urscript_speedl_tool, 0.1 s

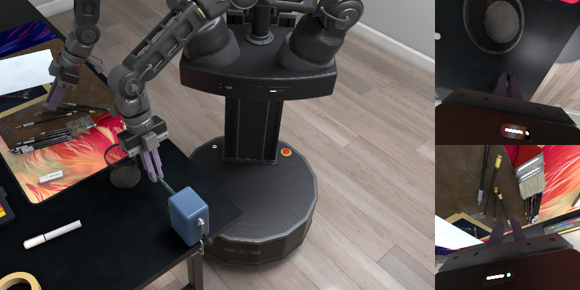R -498 831 970, -53 82 -22, 38 0 -93, 22. L -155 825 684, 17 96 -20, 78 0 62, 7. Camera 1644, 0 72 69, 100 0 0

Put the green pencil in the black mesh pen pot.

speedl(in_tool([0.000, 0.000, 0.000, 0.00, 0.00, 0.00]), a=5) # right
rq_move(205) # right
speedl(in_tool([0.082, 0.007, -0.029, 0.00, 0.15, 0.05]), a=5) # left
rq_move(255) # left
